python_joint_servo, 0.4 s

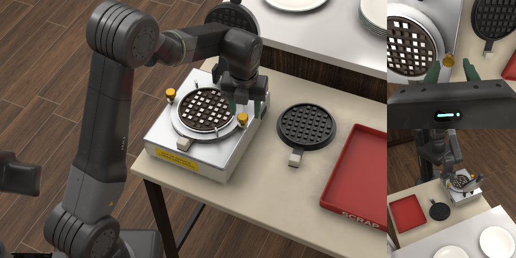R joints 33 40 82 0 58 158, 459 -336 907, 0 0 -100, -19 -98 0, 50. Torso joints 423. Base. Camera -493 -367 2047, 61 11 -78, 6 -99 -9
arm.servo_j([0.574, 0.697, 1.434, 0.001, 1.009, 2.757])
arm.gripper.move(0.050)
torso.move(0.423)
base.move(0.000, 0.000, 0.000)

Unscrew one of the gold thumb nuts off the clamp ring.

arm.servo_j([0.567, 0.701, 1.450, 0.002, 0.991, 2.839])
